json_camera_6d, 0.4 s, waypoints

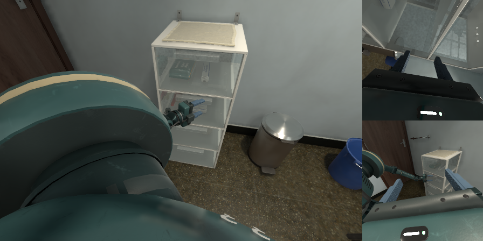R 344 21 151, -58 -52 63, 80 -50 33, 110. L 93 -64 784, 79 -36 50, 7 -75 -66, 62. Camera 679, 0 -71 -70
{"right": {"position": [0.344, 0.021, 0.151], "rotation": [-0.144, -0.696, -0.704, 0.805, -0.496, 0.326], "gripper": 0.110}, "left": {"position": [0.093, -0.064, 0.784], "rotation": [-0.610, -0.554, 0.566, 0.073, -0.751, -0.656], "gripper": 0.062}}

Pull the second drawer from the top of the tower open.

{"right": {"position": [0.344, 0.021, 0.151], "rotation": [-0.144, -0.695, -0.704, 0.805, -0.496, 0.326], "gripper": 0.110}, "left": {"position": [0.100, -0.085, 0.811], "rotation": [-0.614, -0.554, 0.562, 0.074, -0.750, -0.657], "gripper": 0.059}}
